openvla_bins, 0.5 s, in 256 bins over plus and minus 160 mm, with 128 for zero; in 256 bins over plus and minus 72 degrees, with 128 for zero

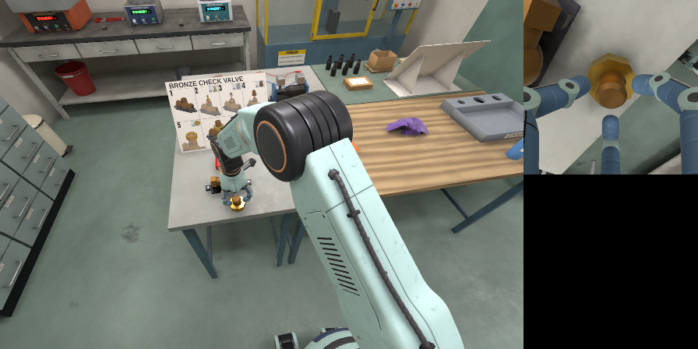R -92 82 809, 1 64 77, 28 74 -61, 45, tips 0 -30 146, 27 15 147, -26 15 147. Camera 1534, 0 -63 -77

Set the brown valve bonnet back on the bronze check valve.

128 133 135 128 128 128 20 128 146 120 107 116 116 150 116 115
